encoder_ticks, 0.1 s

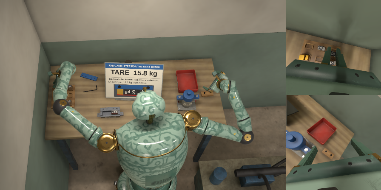R joints 117 127 -72 135 -100 83 -57, 352 -471 196, 71 9 -70, 51 -75 42, 110. L joints 124 42 -122 69 -135 104 72, 647 468 90, 11 55 -83, 98 -19 1, 16. Torso joints 210. Base. Camera -527 264 1841, 47 -16 -87, -28 -96 2
3381,3488,1233,3580,906,2990,1395,110,3464,2522,658,2830,512,3228,2865,16,210,0,0,2048

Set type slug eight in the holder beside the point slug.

3381,3488,1233,3580,906,2990,1395,110,3517,2546,643,2973,491,3297,2926,8,210,0,0,2048
